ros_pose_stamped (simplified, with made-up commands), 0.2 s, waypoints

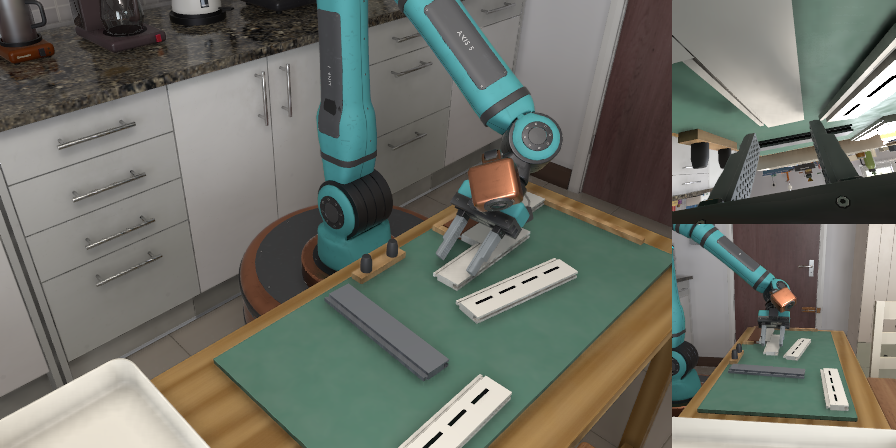R 474 184 789, 57 -51 -65, 67 75 0, 49. Camera 1279 53 1377, -83 -7 -55, -7 100 -1
pose: {position: {x: 0.4739, y: 0.1843, z: 0.7889}, orientation: {x: 0.324, y: 0.848, z: -0.150, w: 0.393}}
gripper: {position: 0.0492}

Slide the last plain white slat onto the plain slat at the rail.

pose: {position: {x: 0.5076, y: 0.1555, z: 0.7740}, orientation: {x: 0.323, y: 0.847, z: -0.152, w: 0.394}}
gripper: {position: 0.0114}
